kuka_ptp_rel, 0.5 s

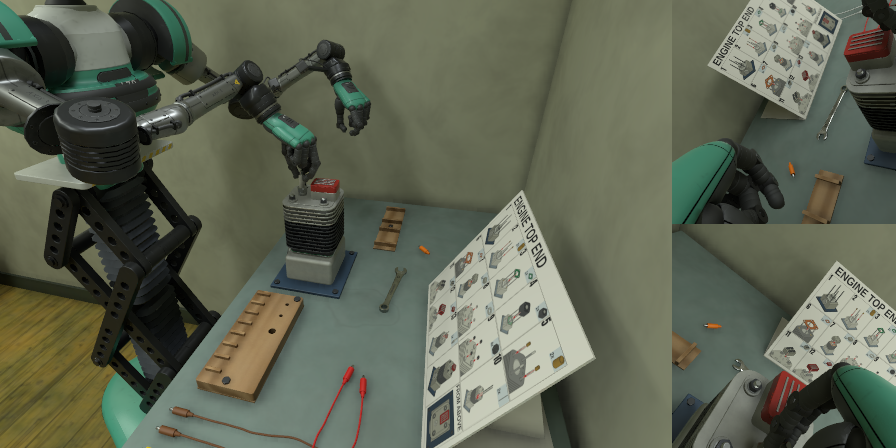R joints 72 16 -82 104 36 -93 83, 443 70 258, 0 1 -100, 100 0 -1, 2, tips 15 38 124, 22 48 122, 6 61 127, -10 43 56, -22 41 51. L joints 25 44 -3 101 65 -87 -25, 490 311 278, -1 2 -100, -77 64 2, 10, tips 18 -29 106, 18 -64 108, 7 -44 74, -10 -40 66, -21 -39 59. Torso joints 389. Base. Camera 747 -676 582, -25 83 -49, 96 28 -1

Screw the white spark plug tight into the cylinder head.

R: PTP_REL {A1 2.24, A2 11.07, A3 -0.12, A4 0.28, A5 20.60, A6 30.05, A7 -49.06}
R: GRIP(20.6)
R: SET_thumb({thumb_x -0.2, thumb_y -8.5, thumb_z 0.5})
R: SET_index({index_x 1.1, index_y 18.2, index_z 2.7})
R: SET_middle({middle_x -0.3, middle_y 1.6, middle_z -0.9})
R: SET_ring({ring_x 0.2, ring_y -3.2, ring_z 6.4})
R: SET_little({little_x 0.6, little_y -2.6, little_z 3.9})
L: PTP_REL {A1 -0.20, A2 0.11, A3 0.28, A4 -0.11, A5 0.22, A6 0.06, A7 -0.25}
L: GRIP(10.0)
SET_base({forward 0.1, left -0.1, turn_left -0.05})
